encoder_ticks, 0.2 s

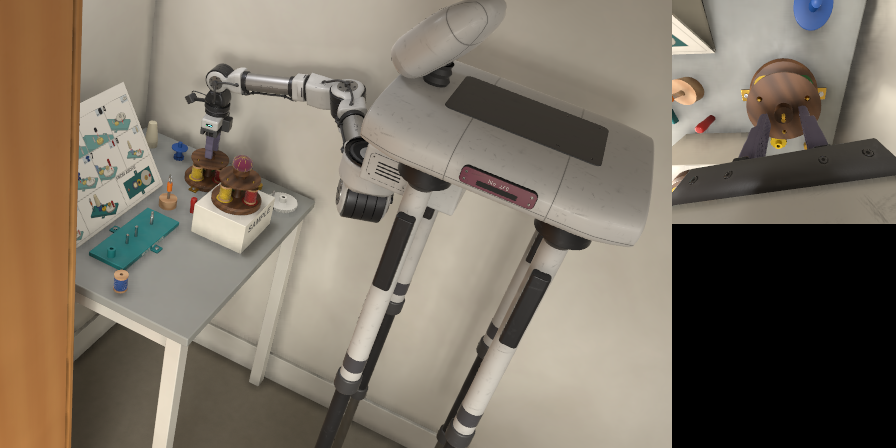R joints 66 98 -105 76 -78 79 -4, 765 -302 101, -2 0 -100, 20 -98 0, 40. Torso joints 672. Base. Camera -38 1296 1170, 20 -80 -57, -90 -38 23
2801,3168,849,2914,1164,2942,1999,40,672,0,0,2048

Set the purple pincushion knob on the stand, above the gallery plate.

2784,3185,838,2887,1199,2959,2271,76,672,0,0,2048
